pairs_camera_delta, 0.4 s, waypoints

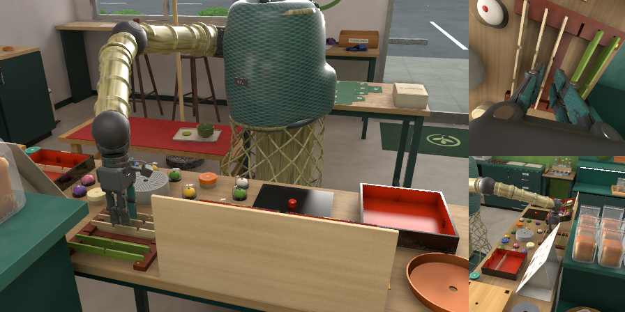R -280 149 1020, 1 90 43, -27 41 -87, 22. Base. Camera 1460, -1 -91 -42

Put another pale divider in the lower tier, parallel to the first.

position x=+1 y=+24 z=+11 rotation rx=-0.1 ry=+0.4 rz=+0.2 | base forward=+0 left=+0 turn_left=+0.0
